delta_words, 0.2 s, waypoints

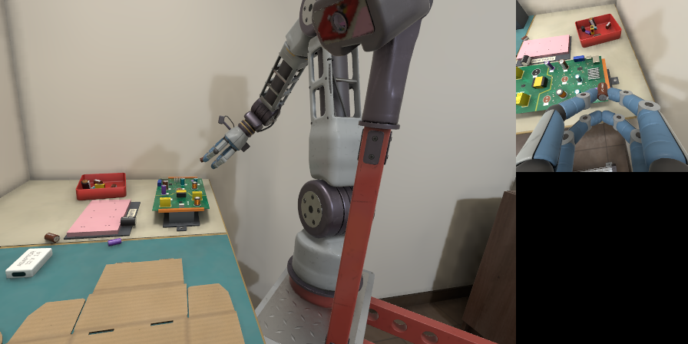R -143 225 910, -69 71 -15, -16 5 99, 9, tips 18 -11 147, 18 14 146, -18 5 144, -18 -5 144. Base. Camera 1129, 2 26 96, 100 -8 0

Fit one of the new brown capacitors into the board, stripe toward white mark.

R left 2 near 30 tipnear 9 cw 9 tipright 13 close 9t500518491i500475488m500482491r500517491 B500500500
